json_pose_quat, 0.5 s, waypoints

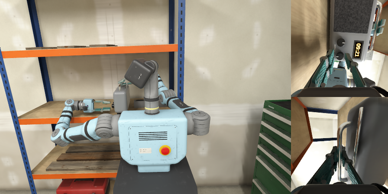R 476 201 1132, -6 95 -30, 1 -30 -95, 11. L 370 285 1005, 13 -99 -9, 7 -8 99, 32. Camera -669 10 1330, 97 2 -26, 1 -100 -4
{"right": {"position": [0.476, 0.201, 1.132], "rotation": [0.591, -0.806, -0.023, 0.020], "gripper": 0.011}, "left": {"position": [0.370, 0.285, 1.005], "rotation": [0.675, 0.734, 0.071, 0.024], "gripper": 0.032}}

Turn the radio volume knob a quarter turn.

{"right": {"position": [0.475, 0.200, 1.133], "rotation": [0.593, -0.805, -0.021, 0.021], "gripper": 0.000}, "left": {"position": [0.399, 0.287, 1.004], "rotation": [0.578, 0.690, 0.393, -0.186]}}
